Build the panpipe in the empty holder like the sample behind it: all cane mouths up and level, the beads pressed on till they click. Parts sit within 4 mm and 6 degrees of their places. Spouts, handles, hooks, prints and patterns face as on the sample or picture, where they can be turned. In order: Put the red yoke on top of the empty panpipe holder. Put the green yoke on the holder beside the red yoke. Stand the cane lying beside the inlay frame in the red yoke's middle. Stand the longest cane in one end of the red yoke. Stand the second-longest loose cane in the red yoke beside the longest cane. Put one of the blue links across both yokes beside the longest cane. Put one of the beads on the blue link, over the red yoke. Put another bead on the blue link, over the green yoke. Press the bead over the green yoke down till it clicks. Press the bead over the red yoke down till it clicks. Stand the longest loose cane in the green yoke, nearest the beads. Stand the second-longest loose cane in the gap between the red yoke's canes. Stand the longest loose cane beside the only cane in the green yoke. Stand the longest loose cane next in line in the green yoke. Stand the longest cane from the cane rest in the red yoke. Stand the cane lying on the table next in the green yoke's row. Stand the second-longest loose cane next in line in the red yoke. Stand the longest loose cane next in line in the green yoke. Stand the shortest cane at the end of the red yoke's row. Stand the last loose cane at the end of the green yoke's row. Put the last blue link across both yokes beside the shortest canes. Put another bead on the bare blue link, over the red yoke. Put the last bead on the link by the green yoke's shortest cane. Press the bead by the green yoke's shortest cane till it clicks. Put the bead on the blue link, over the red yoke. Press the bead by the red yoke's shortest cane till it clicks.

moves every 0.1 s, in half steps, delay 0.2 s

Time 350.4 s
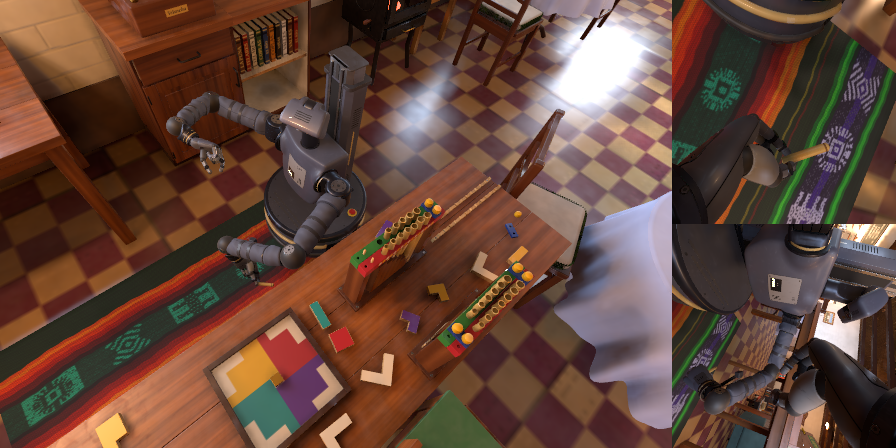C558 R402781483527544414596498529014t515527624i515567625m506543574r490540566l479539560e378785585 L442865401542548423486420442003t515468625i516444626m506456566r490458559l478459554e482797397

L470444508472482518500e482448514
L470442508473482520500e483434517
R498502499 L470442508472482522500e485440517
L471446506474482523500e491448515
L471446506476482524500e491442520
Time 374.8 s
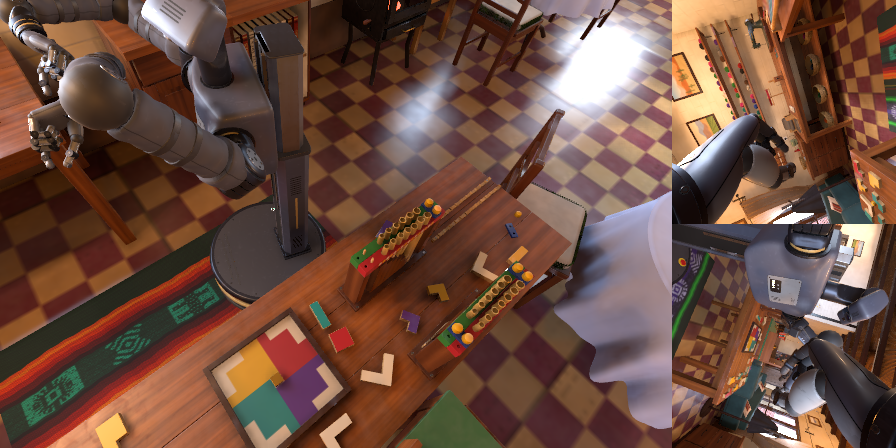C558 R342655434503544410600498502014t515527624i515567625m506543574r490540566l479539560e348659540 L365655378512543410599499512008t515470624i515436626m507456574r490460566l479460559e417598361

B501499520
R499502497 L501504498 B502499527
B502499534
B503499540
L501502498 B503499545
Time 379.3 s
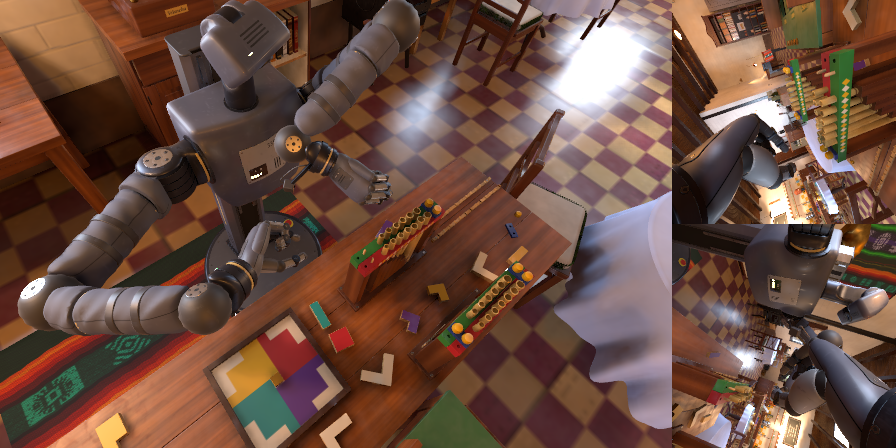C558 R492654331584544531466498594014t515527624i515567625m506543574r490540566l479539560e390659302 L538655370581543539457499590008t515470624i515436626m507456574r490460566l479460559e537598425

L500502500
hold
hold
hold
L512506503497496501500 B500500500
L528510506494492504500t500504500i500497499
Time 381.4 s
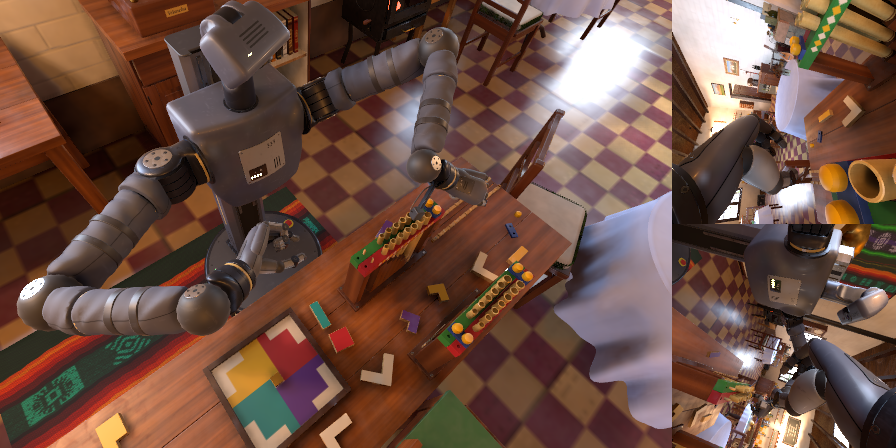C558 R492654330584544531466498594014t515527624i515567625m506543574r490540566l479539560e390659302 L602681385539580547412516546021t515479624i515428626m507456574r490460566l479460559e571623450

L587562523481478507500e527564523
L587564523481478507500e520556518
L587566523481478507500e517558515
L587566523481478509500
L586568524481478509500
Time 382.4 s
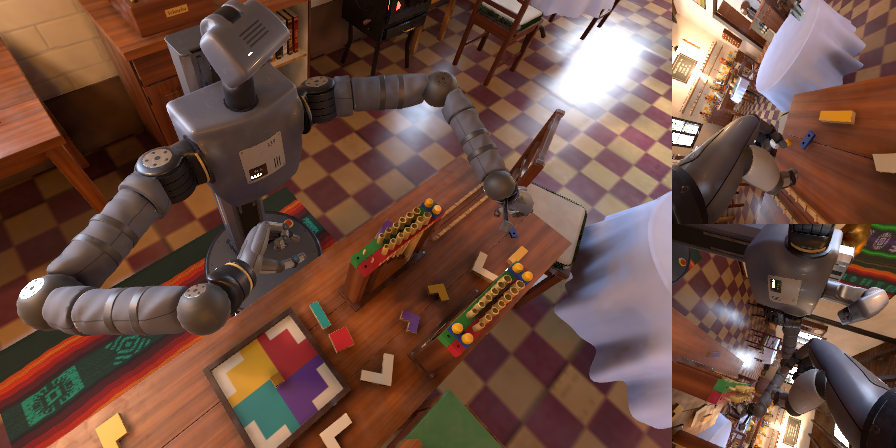C558 R492654330584544531466498594014t515527624i515567625m506543574r490540566l479539560e390659302 L648716396508596527400508501021t515479624i515428626m507456574r490460566l479460559e583654455

L568552514484482506500
L549538509488486503500
L530524503493492501500
L513510500
L504504497
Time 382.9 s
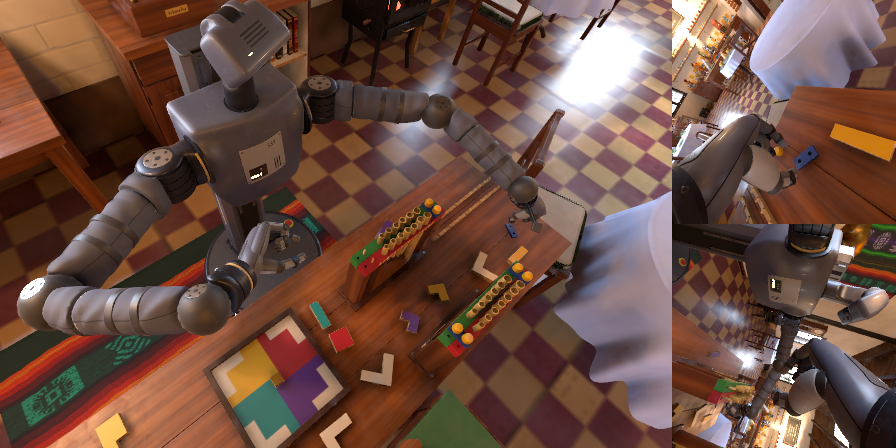C558 R492655330584544531466498594014t515527624i515567625m506543574r490540566l479539560e390659302 L665729401498599514401500484021t515479624i515428626m507456574r490460566l479460559e584664446

hold
hold
hold
hold
L498498499
hold
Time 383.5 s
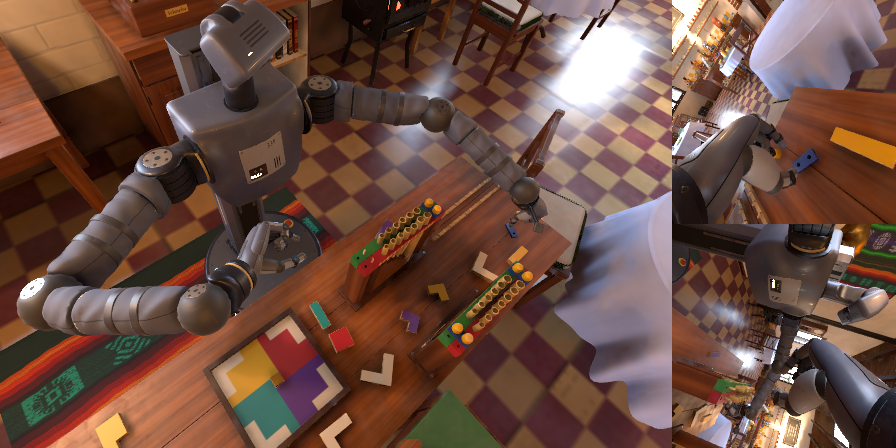C558 R492654330584544531466498594014t515527624i515567625m506543574r490540566l479539560e390659302 L666730400498599514401500484021t515479624i515428626m507456574r490460566l479460559e584666444

hold
hold
L500510500
Re500498500 L500518500499498502500e499500493
L498532499499496502500e499508488
L498544499t500496500i500505500e500516485
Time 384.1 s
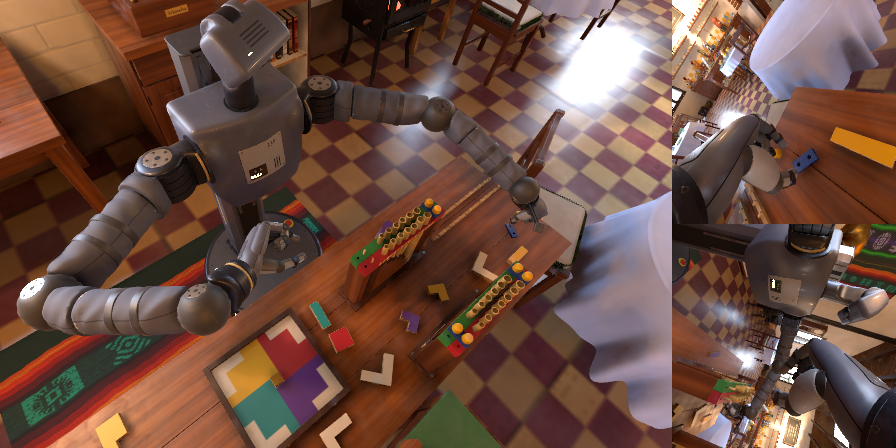C558 R492654330584544531466498594014t515527624i515567625m506543574r490540566l479539560e390659302 L666730400498599514401500484021t515479624i515428626m507456574r490460566l479460559e584666444

L499548497500498500500t500495500i500506500
L501538498t500495500i500506500
L500526500t500496500i500506500
L500514500t500496500i500506500
L500508500t500496500i500506500
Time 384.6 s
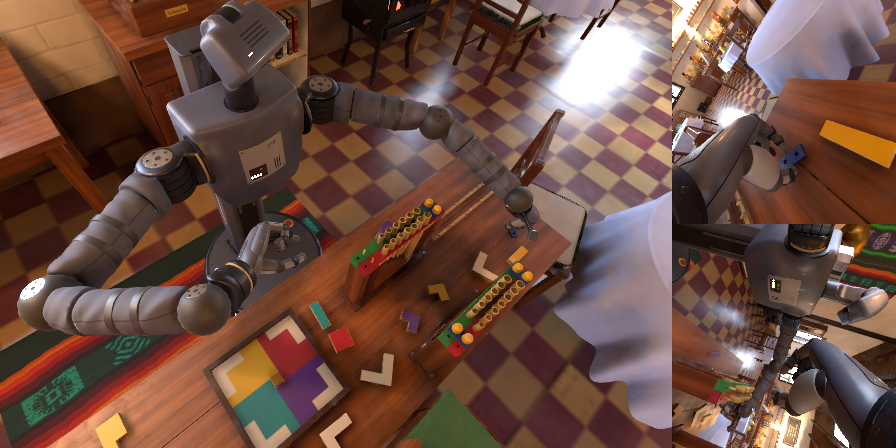C558 R492655330584544531466498594014t515527624i515567625m506543574r490540566l479539560e390659302 L665740400497599513402499482014t515474624i515434626m507456574r490460566l479460559e583670440

Lt500496500i501507499
Lt500498499i501506498
Lt501493498i502510497m500500498r500500498l500500499
Lt501488496i502514495m500500497r500500497l500500497
Lt501487497m500500497r500500497
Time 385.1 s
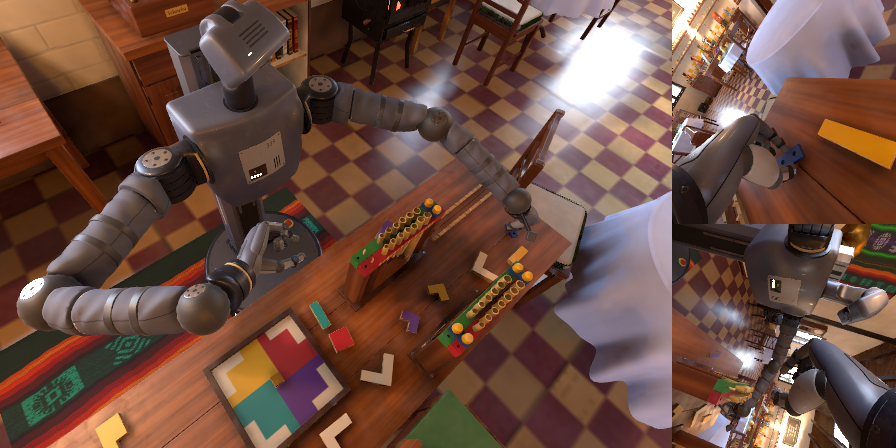C558 R492654331584544531466498594014t515527624i515567625m506543574r490540566l479539560e390659302 L666741400498599513402500482009t515471625i515438626m507456574r490460566l479460559e583671440

Li502514496m500500497r500500497l501499498
L497500501t501487497m500500497r500500497l501499498
L497492501m500500497l501499498
L496476498500502500500m500500497r500500497l500500498
L493460497500504500500
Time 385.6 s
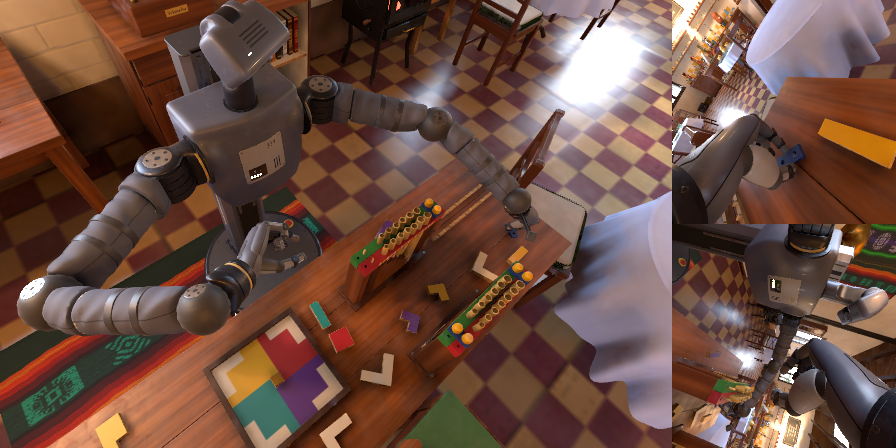C558 R492655330584544531466498594014t515527624i515567625m506543574r490540566l479539560e390659302 L666741400497599513402500482008t515471624i515439626m507456570r490460561l479460556e583671440

L479450493500512500500i501507498m500500497r500499497l500500498
L465448486500520500500t501495498i501505498m500500497l500499498
L448450478500528500500t499504502i499495502m499501508r500500508l500502506e502456556
L439452474500534500500t499502502i499497502e497456558
L434452471499538502500t499500502i499498502
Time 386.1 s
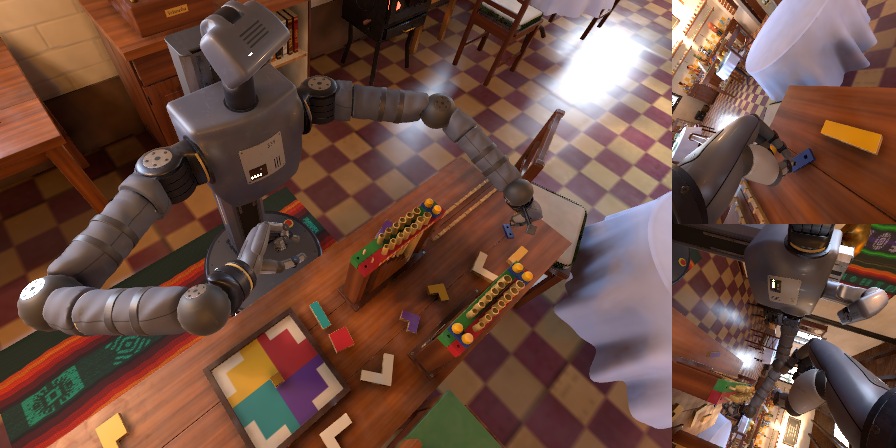C558 R492654330584544531466498594014t515527624i515567625m506543574r490540566l479539560e390659302 L661730398499599514400500490000t516461622i517450623m507456565r490459558l478459552e584664448

L432452471499538502500t500497501i500502501
L449462476499528502500t500495500i500503500
L476482489500514500500t500495500
Lt501496499i501505499m500500499r500500499
Lt501494498i501507498m500500497r500500497l501499498
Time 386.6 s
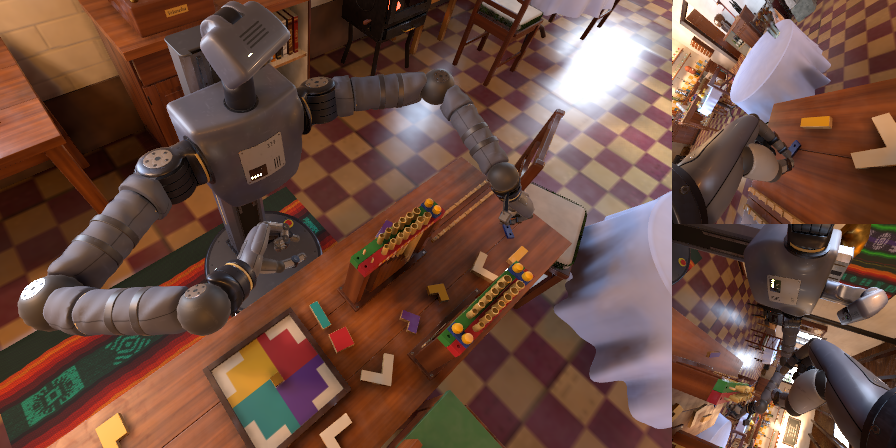C558 R492654331584544531466498594014t515527624i515567625m506543574r490540566l479539560e390659302 L645717392503599513402500521000t515461625i516447626m506457574r490459566l478461559e583656462

Lt501495498i501506498
Lm500500497r500500497l501500497
Lt500496499i501503499l500500498
Lt500505501i500491502m500501506l500500499
L500502500t500520503i499472503m499493530r500500501
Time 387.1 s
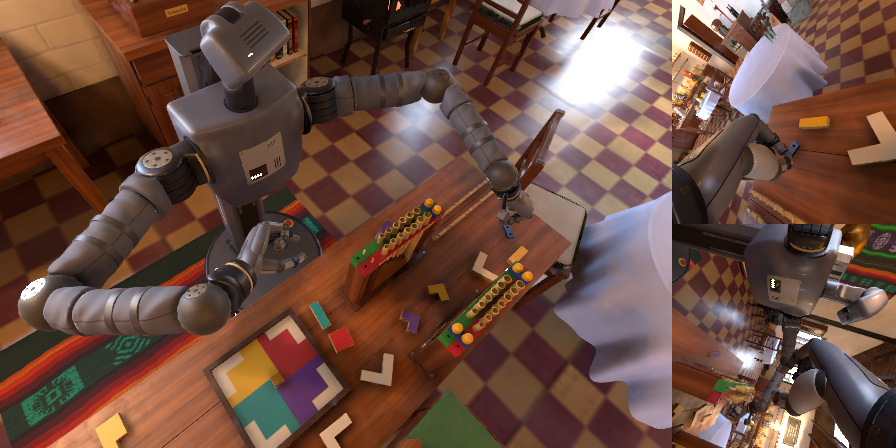C558 R492654331584544531466498594014t515527624i515567625m506543574r490540566l479539560e390659302 L645717391503599513403500523000t515460624i517449625m506457571r490459563l479461557e583656462

Lt500540501i503457501m499468549r500500502l500500502
Lt500543498i505462498m500443543
Lt500531496i505478497r500500502
Lt500517496i505487496m502473504r500500502l500500502
Lt500507498i503493498m501486500
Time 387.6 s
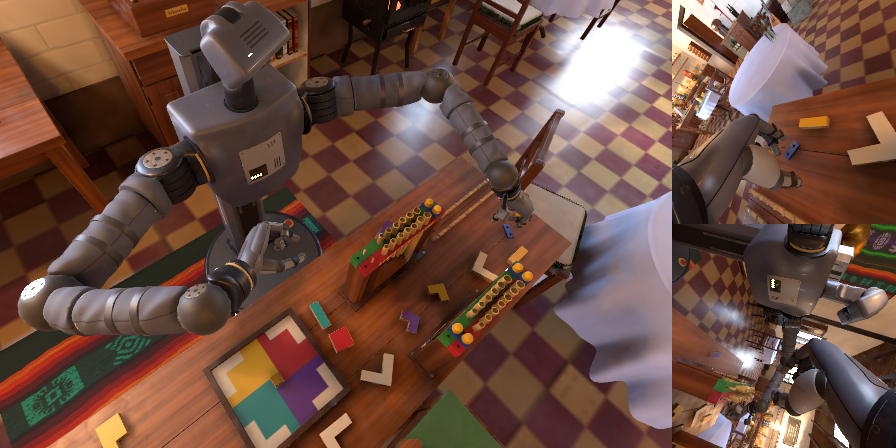C558 R492654330584544531466498594014t515527624i515567625m506543574r490540566l479539560e390659302 L645717391503599513403500523063t515496627i519407628m505427621r490460564l479461557e583656462

hold
hold
L509508504498496499500t500495502i500505501m500503500
L521518512496490500500t500490502i500510501m500509500
L539532520491482500500t500484501i500514501m500511500
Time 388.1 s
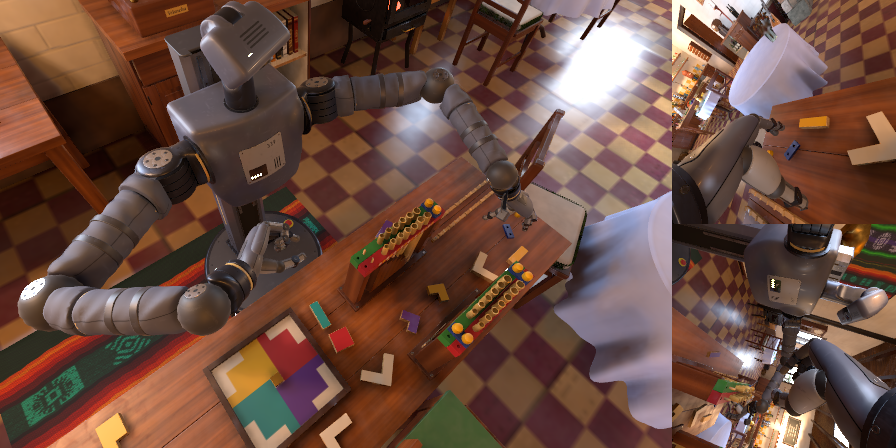C558 R492654330584544531466498594014t515527624i515567625m506543574r490540566l479539560e390659302 L645717391503599513403500523096t515512623i524394624m506394626r490460566l478461559e583656462

L552542526488474501500i500512500m500511500
L559548530487470500500t500491500i500511500m500512500
L557546529487470500500t500488500i500511500m500512500
L544536523489478499500t500486500i500511500m500512500
L528524515494486499500i500511500m500512500
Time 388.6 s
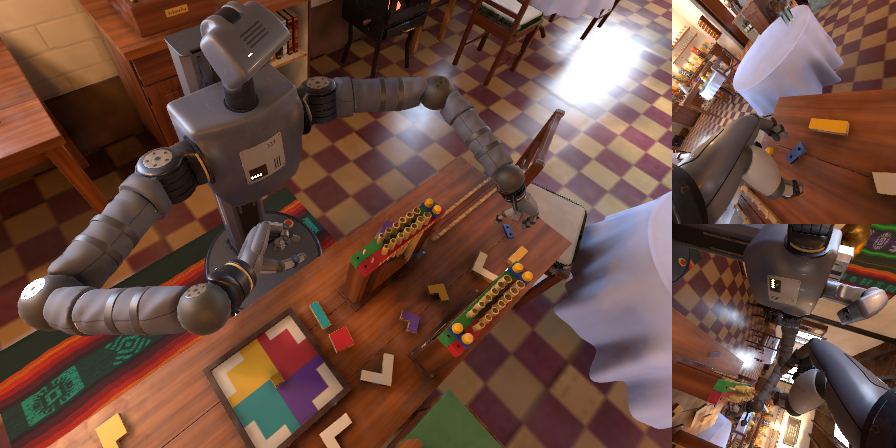C558 R492654331584544531466498594014t515527624i515567625m506543574r490540566l479539560e390659302 L656725396501600505400501504069t515495624i524413626m506410626r490460566l479461559e584661459

L512512508t500492500i500505500m500507500
L504504502t500498500i500504500m500506500
L500500500500500500500t500497500
L500502500t500497499i500504499m500503499
Lt500499500i500501500m500501500
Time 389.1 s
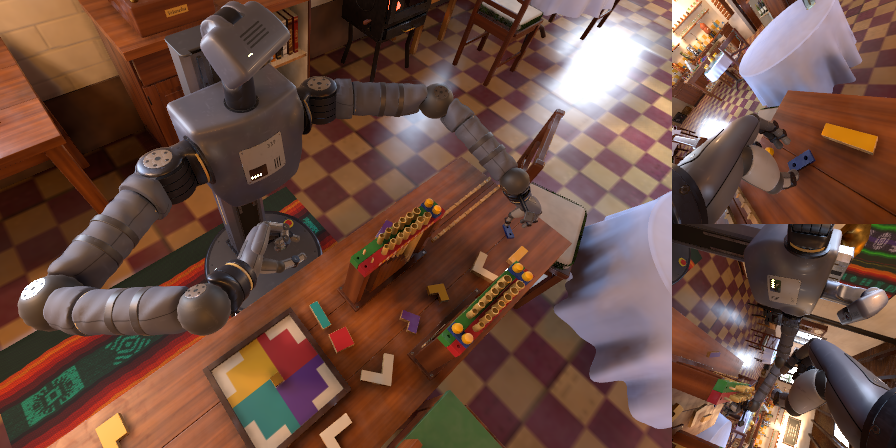C558 R492654330584544531466498594014t515527624i515567625m506543574r490540566l479539560e390659302 L662730399500600500400500493039t515480625i524426626m506425626r490460566l479461559e584664456

hold
L500508500
L500518500
L500532500500498500500e501502489
L502542501t500495500i500505500m500505500
L503542499i500506500
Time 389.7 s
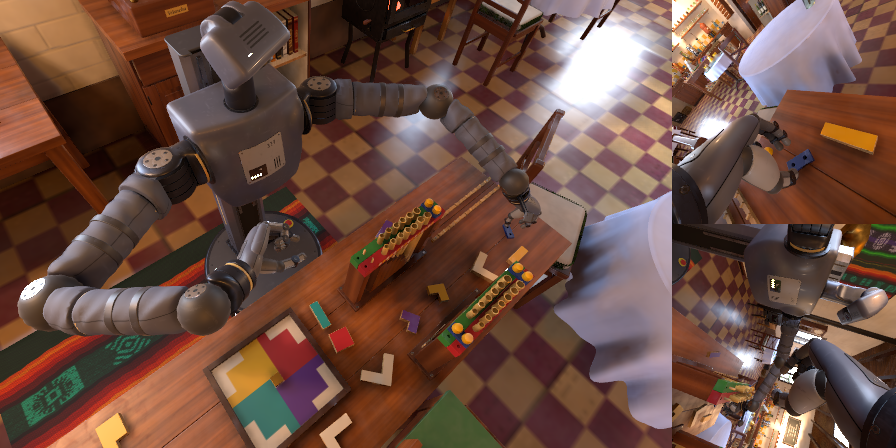C558 R492654330584544531466498594014t515527624i515567625m506543574r490540566l479539560e390659302 L662732399500600500400500493036t515479625i524428626m506428626r490460566l479461559e584665456

L500538500t500495500i500506500m500506500
L500526500t500495500i500506500m500506500
L500516500t500495500i500506500m500506500
Lt500494500i500506500m500506500
L500510500t500496500i500507500m500506500
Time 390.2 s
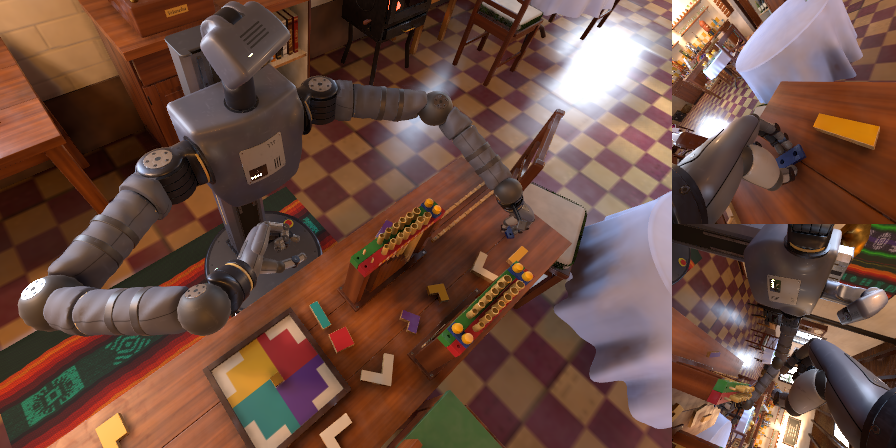C558 R492654330584544531466498594014t515527624i515567625m506543574r490540566l479539560e390659302 L663741399500600500400500492023t515474625i524435626m506435626r490460566l479461559e584668453

Lt501495499i500503499m500502499
Lt502490497i499504498m500503498r500500498l500500499
Lt502484495i499505497m500505497r500500497l501500497
Li499506498
L502508501t502484496i499507498m499506497r500500497l501499497
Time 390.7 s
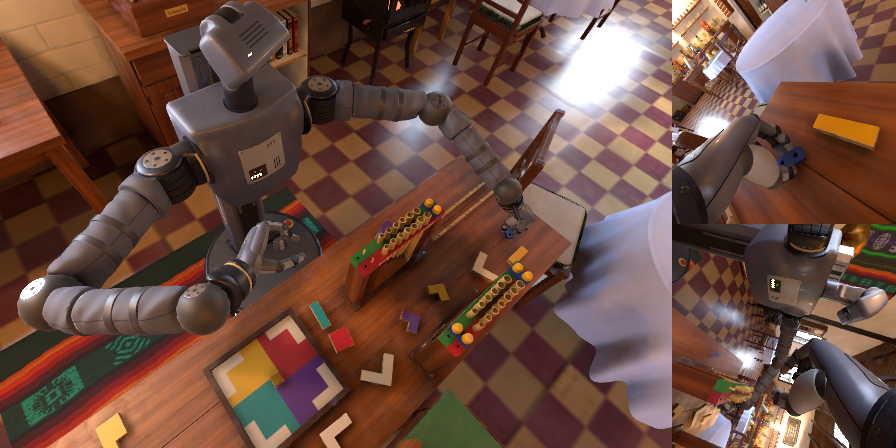C558 R492654331584544531466498594014t515527624i515567625m506543574r490540566l479539560e390659302 L663741399500600500400500492018t514473625i524439626m506439626r490460565l478461559e584668453

L502502501t502485496r500500497
L500492500l500500498
L496476498500502500500r499500497l500500498
L491458496500506500500
L477448492500512500500r500499497l500499498
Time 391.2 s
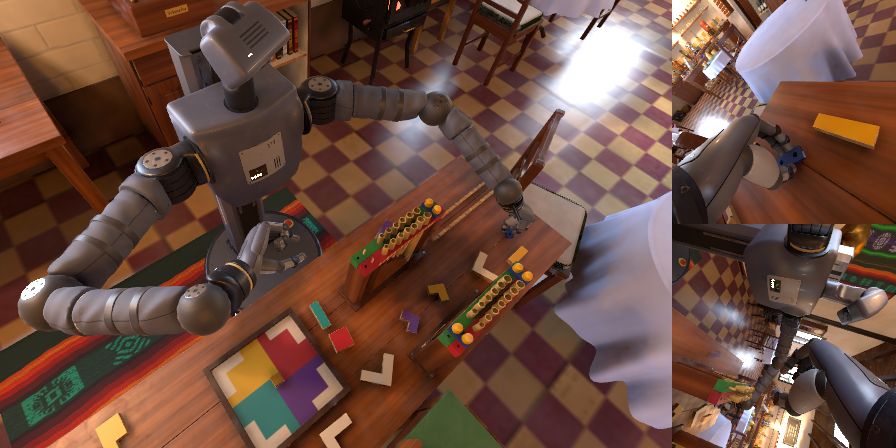C558 R492655330584544531466498594014t515527624i515567625m506543574r490540566l479539560e390659302 L663740399500600500400500492017t515471624i524439626m506439625r491460561l479460555e584668453

L464446483500520500500
L449446476500530500500
L438448473500536500500r500499499l500499498e493472548
L432448471500538500500e489470548
L430448470500538500500
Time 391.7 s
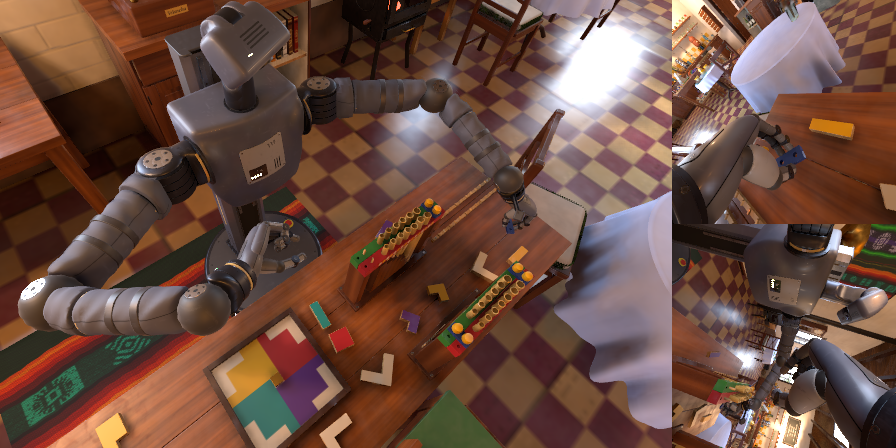C558 R492654330584544531466498594014t515527624i515567625m506543574r490540566l479539560e390659302 L655727396500600500400500507017t515471624i524439626m506439625r490459557l479459552e584662462

L433448469499538502500i498508498m500506498r499499499
L433448469499538502500
L432450471499538502500
L432448471500538500500
L433448469500538500500
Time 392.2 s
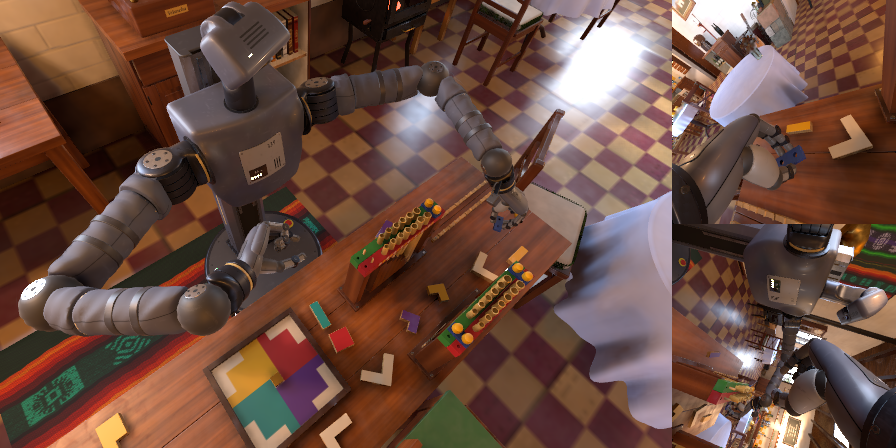C558 R492654330584544531466498594014t515527624i515567625m506543574r490540566l479539560e390659302 L637713388500600500409500540017t515471624i524439626m506439625r490458556l478458551e581657472

L431450468502540501500
L433450469501540503500e496480503
L433448469499538502500e496476498
L433446469499538502500
L430448470500538500500
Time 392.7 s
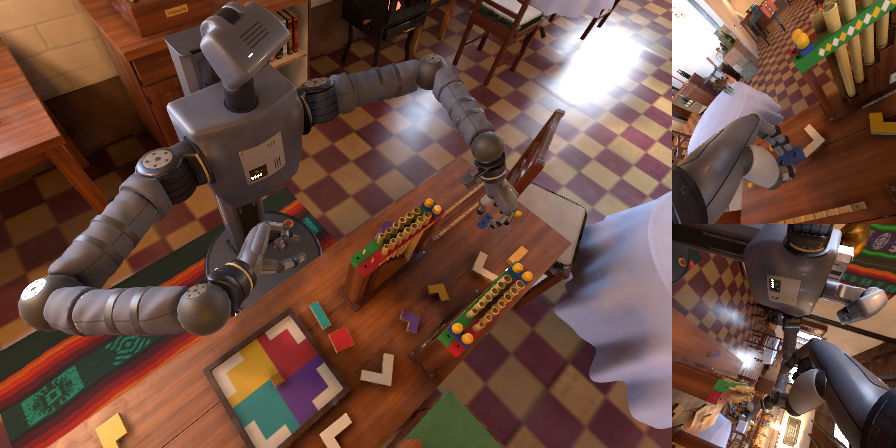C558 R492654330584544531466498594014t515527624i515567625m506543574r490540566l479539560e390659302 L619698380500600500429500570017t515471624i523439626m506439625r490457556l478458551e580654475

L430448470500538500500
L432450471499538502500
L433450469499538502500
L433450469500538500500
L433452469500538500500e500472471
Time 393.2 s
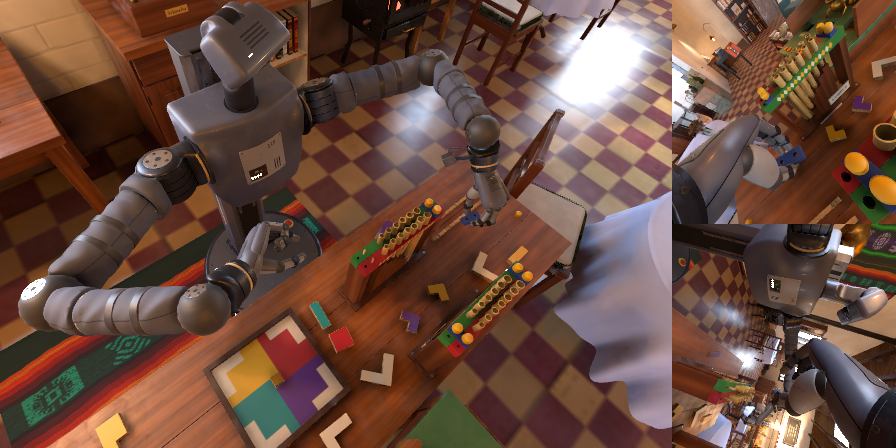C558 R492654330584544531466498594014t515527624i515567625m506543574r490540566l479539560e390659302 L600684372500600500457500590017t515471624i523439626m506439625r490457556l478458551e580650473

L432458471502538501500
L432468471502538501500
L433478469499538502500
L433488469499538502500
L433494469500538500500
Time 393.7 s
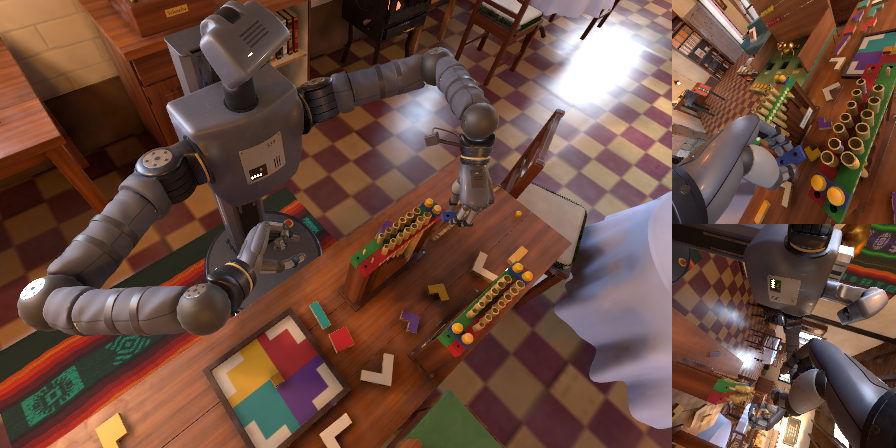C558 R492654331584544531466498594014t515527624i515567625m506543574r490540566l479539560e390659302 L582672364501600500492500600017t515471624i523439626m506439625r490457556l478458551e580644465

L432496471500538500500e499486460
L432498471499538502500e497484459
L433498469499538502500e499492455
L433500469500538500500e499496451
L433504469500538500500e497498446
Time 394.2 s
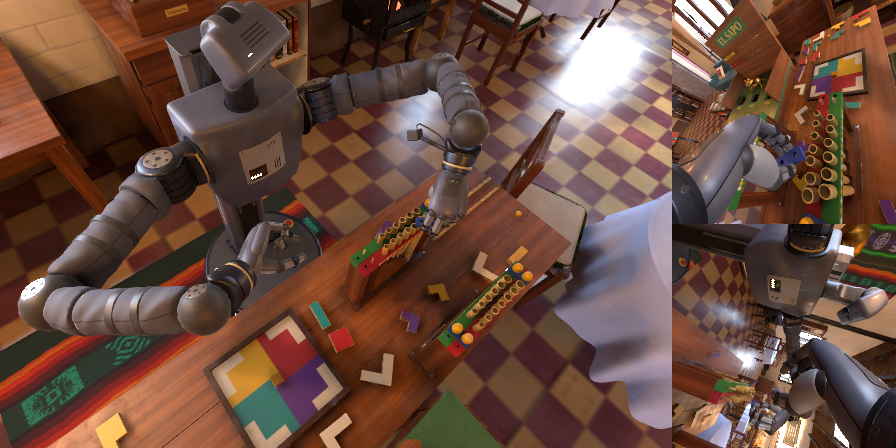C558 R492655330584544531466498594014t515527624i515567625m506543574r490540566l479539560e390659302 L564669356500600500527500596017t515471624i523439626m506439625r490457556l478458551e580642455

L432506471499538502500e495498445
L432514471499538502500
L432522471500538500500
L438532471500534500500
L446536475500530500500
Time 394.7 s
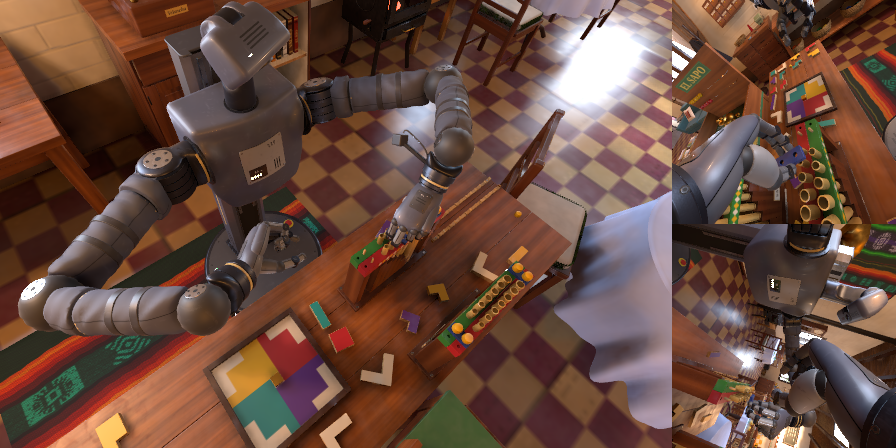C558 R492654330584544531466498594014t515527624i515567625m506543574r490540566l479539560e390659302 L546670348500600500559500581017t515471624i523439626m506439625r490457556l478458551e579642441

L460532481500522500500
L476524491500514500500
L488512497499506502500
hold
hold
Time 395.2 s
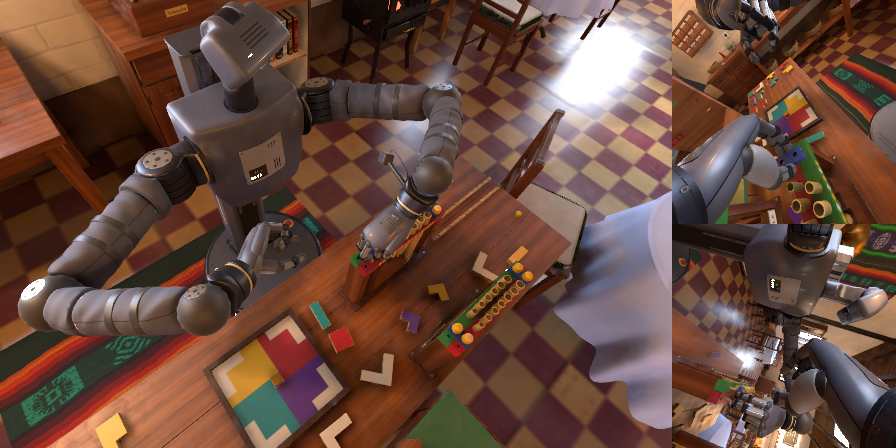C558 R492655330584544531466498594014t515527624i515567625m506543574r490540566l479539560e390659302 L533677343500600500576500565017t515471624i523439626m506439625r490457556l478458551e578646429

L500502500500500500500
hold
L500504500501498498500
L499506497e496488498
L497506496499498497500
L499504497499496497500t501485496i499508497
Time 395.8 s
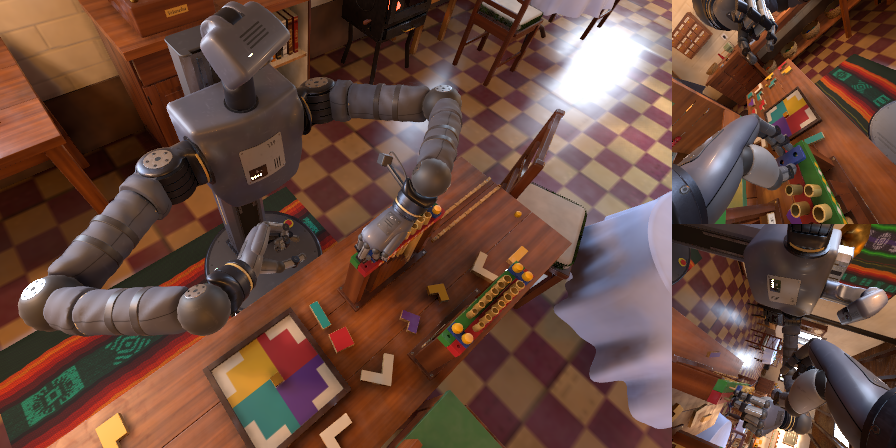C558 R492654330584544531466498594014t515527624i515567625m506543574r490540566l479539560e390659302 L533678343500600500576499564017t515471624i523439626m506439625r490457556l478458551e578646429

L501504498
hold
hold
hold
L499502502
L499504502497500501500
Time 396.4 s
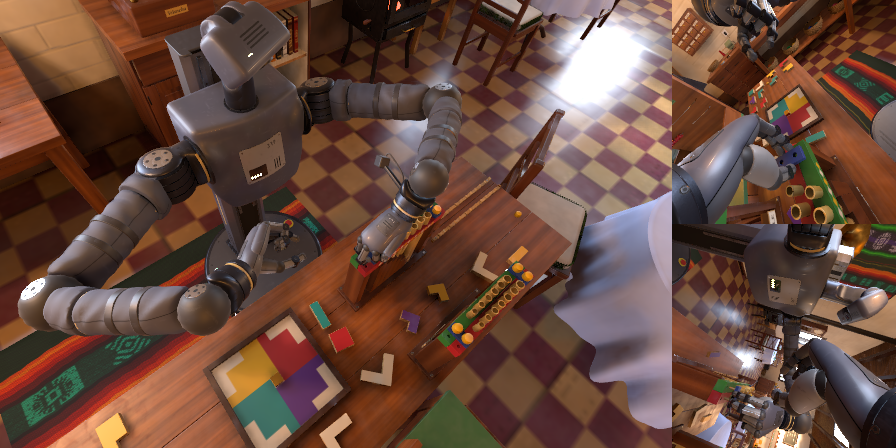C558 R492655330584544531466498594014t515527624i515567625m506543574r490540566l479539560e390659302 L533679342502600500575499566017t514471624i524440626m506439625r490457556l478458551e577645429

L499506502496498505500
L499508502495498506500
L501510503
L499512502
L500510500
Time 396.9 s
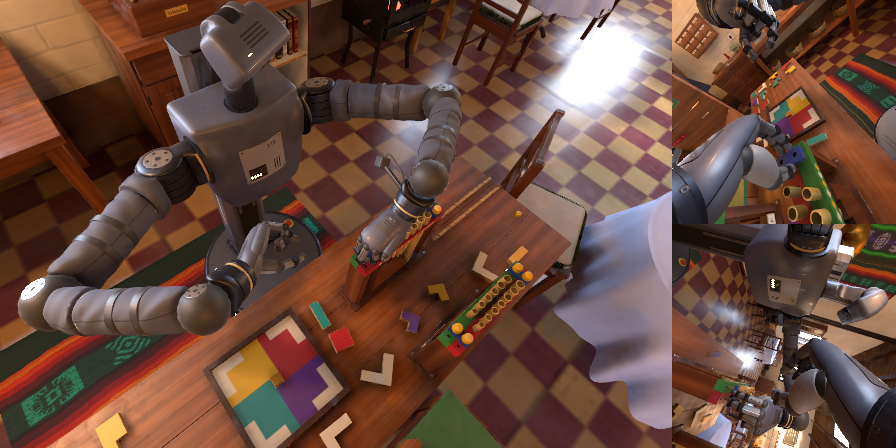C558 R492654330584544531466498594014t515527624i515567625m506543574r490540566l479539560e390659302 L532680342499600497575503566017t514471624i524440626m506439625r490457556l478458551e578646430

L500508500
hold
hold
hold
L500508500
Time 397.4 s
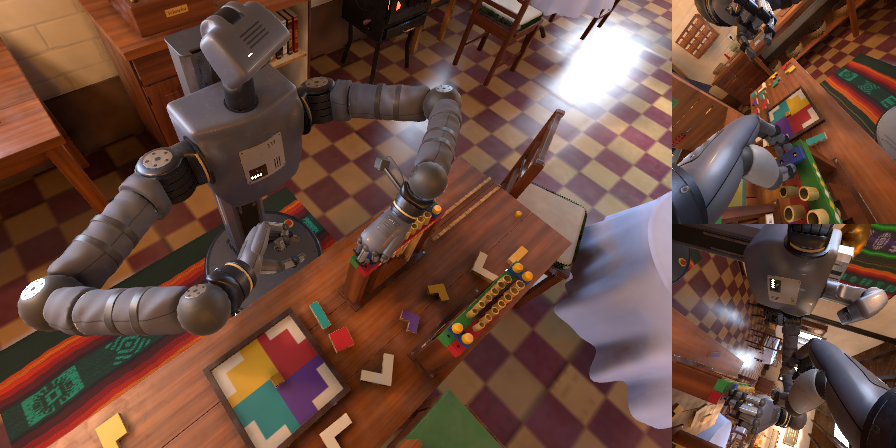C558 R492654330584544531466498594014t515527624i515567625m506543574r490540566l479539560e390659302 L532681342499600497575503566017t514471624i524440626m506439625r490457556l478458551e579647431

L500512500t502489497i499506498m500505498
L500514500t501496499i500502499m500502499
L500512500t500501500i500499500m500499500
Lt500502500i500498500m500498500
L499506502t500503500i500497500m500497500
Lt500505500i500496500m500496500
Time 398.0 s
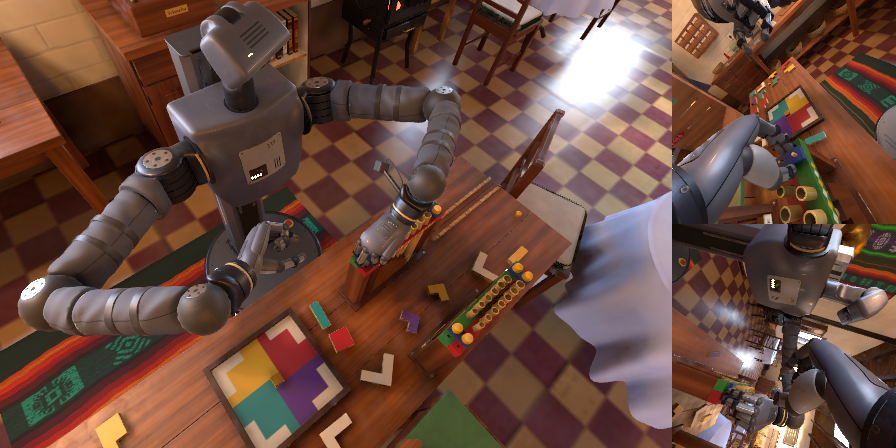C558 R492654330584544531466498594014t515527624i515567625m506543574r490540566l479539560e390659302 L532683342499600497575503566019t514473624i524439626m506438626r490457556l478458551e579648431

L500502500t501506500i500494500m500495500r500500503l500501504
L500492500r500501504l500501503
L500480500r500502507l501502505
L500476500t501499500r500501504l500500503
L500480500t500497500r500499503l500500503
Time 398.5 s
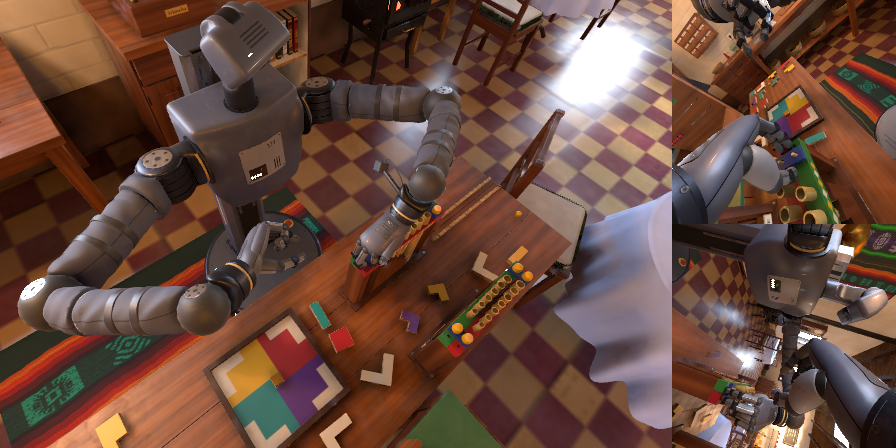C558 R492655330584544531466498594014t515527624i515567625m506543574r490540566l479539560e390659302 L532683342499600497575503566030t515478624i524432626m506432626r490458559l478459553e579648431

L500490500r500500502l500500502
Lr500500502
Ll501500501
Lr500501501l501500501
Lr500501501
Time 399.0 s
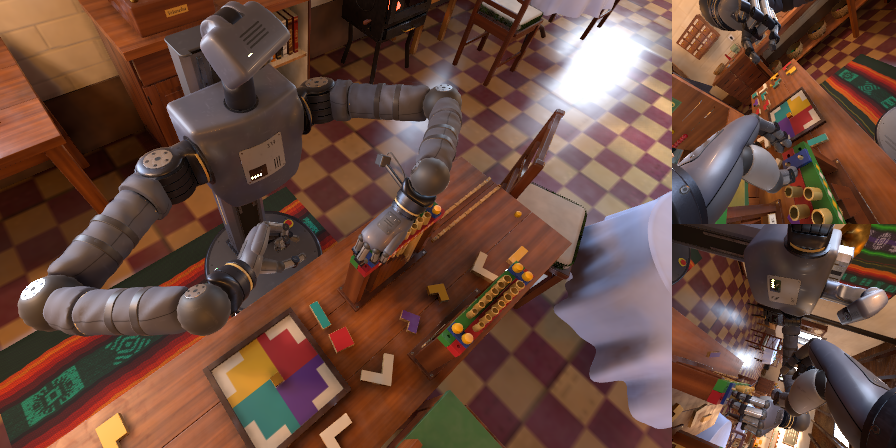C558 R492654330584544531466498594014t515527624i515567625m506543574r490540566l479539560e390659302 L532678342499600497575503566029t515476624i524431626m506431626r490459565l479460558e578647430

Ll500501501
L499502502
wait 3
L506496505500496500500
L515486509500492500500t500502500i500498500m500498500e501484518
L535474519500486500500e503480532
L555466530500478500500e506482549
L575468542502470501500e507488565
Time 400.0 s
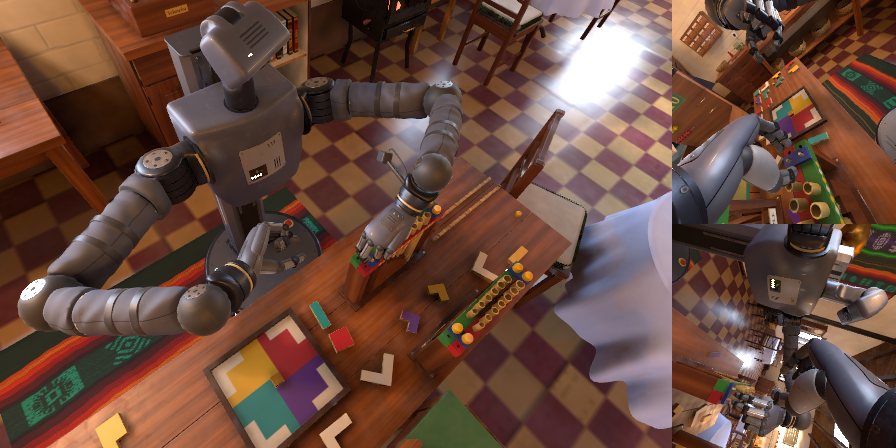C558 R492654330584544531466498594014t515527624i515567625m506543574r490540566l479539560e390659302 L534676343499600497572503569031t515476624i524430626m506430626r490460566l478461559e579646432

L587474549502464501500e507494574
L594486550500462500500e507500576
L594494550500460500500e504504572
L593500552502460501500e500506571
L593504552502460501500e497508567
